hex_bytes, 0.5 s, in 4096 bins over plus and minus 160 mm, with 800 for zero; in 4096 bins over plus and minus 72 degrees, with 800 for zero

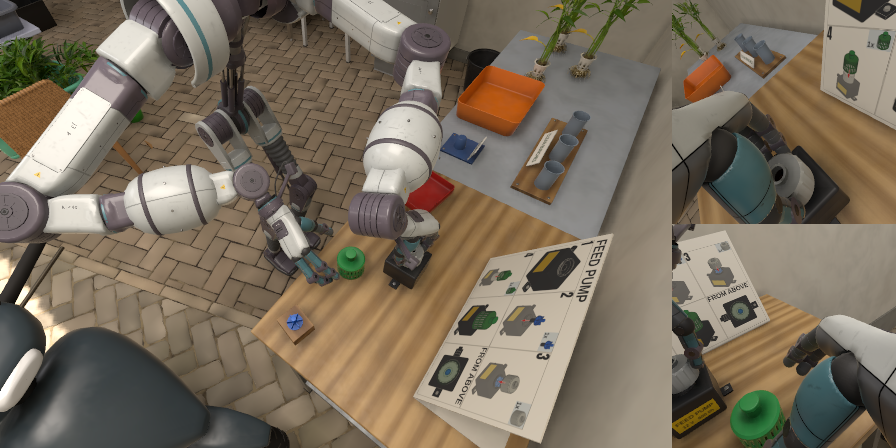R -40 731 416, 67 74 5, 7 0 -100, 108, tips 21 -6 153, 30 122 155, 6 122 154. L 162 718 408, -1 100 -1, -80 -1 -60, 50, tips 21 -21 153, 30 -92 155, 6 -91 155. Base. Camera 1674, -3 82 57, 100 3 0

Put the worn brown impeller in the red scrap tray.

8008008008008008001738008008008008008008008008008007FE805800800800B54800800800800800800800800800800800800
